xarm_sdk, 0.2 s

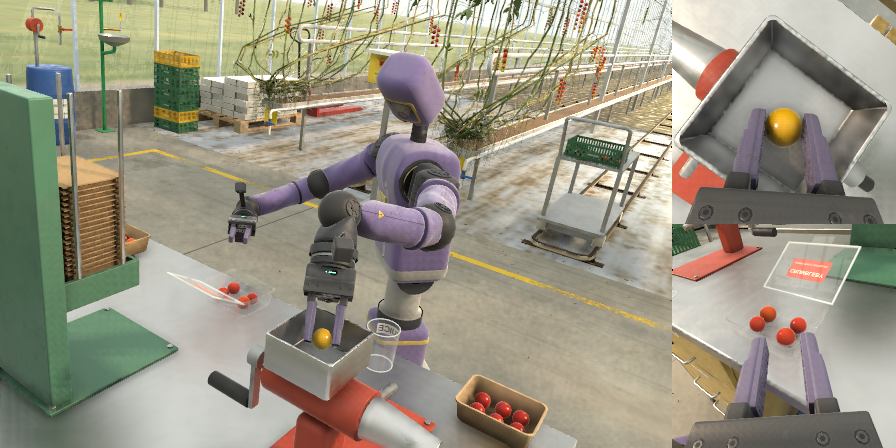R 434 -46 100, 15 99 -7, 99 -15 0, 24. L 347 600 242, 16 62 -77, 97 -25 0, 27. Camera 498 1238 657, -21 -91 -36, -98 18 12
right.set_servo_cartesian([434.3, -46.3, 99.6, 176.8, -85.9, 84.3])
right.set_gripper_position(298)
left.set_servo_cartesian([346.7, 599.8, 242.2, -179.7, -39.8, 75.1])
left.set_gripper_position(334)

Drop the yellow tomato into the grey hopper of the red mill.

right.set_servo_cartesian([434.3, -46.3, 99.5, 176.7, -86.0, 84.5])
left.set_servo_cartesian([346.7, 599.2, 242.7, -179.6, -39.9, 75.1])
left.set_gripper_position(316)
